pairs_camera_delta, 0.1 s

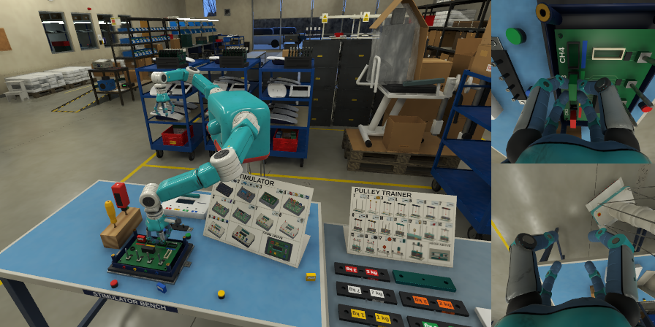R -502 -316 1695, 4 89 46, 43 40 -81, 61, tips 0 -37 123, 37 0 123, 0 37 123, -37 0 123. L -333 299 1065, 1 87 50, 54 42 -73, 13, tips 0 12 121, 14 0 122, 0 -14 122, -14 0 122. Base. Camera 800, -2 -89 -45

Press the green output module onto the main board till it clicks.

R: position x=-1 y=+1 z=-1 rotation rx=+0.1 ry=+0.0 rz=+0.0 grip=-1 thumb thumb_x=+0 thumb_y=+0 thumb_z=+0 index index_x=+0 index_y=+0 index_z=+1 middle middle_x=+0 middle_y=+0 middle_z=+0 ring ring_x=-1 ring_y=+0 ring_z=+0 | L: position x=+1 y=+11 z=+5 rotation rx=+0.0 ry=+0.3 rz=-0.5 grip=-13 thumb thumb_x=+0 thumb_y=-27 thumb_z=-21 index index_x=-39 index_y=+0 index_z=-38 middle middle_x=+0 middle_y=+39 middle_z=-38 ring ring_x=+39 ring_y=+0 ring_z=-39 | base forward=+0 left=+0 turn_left=+0.0
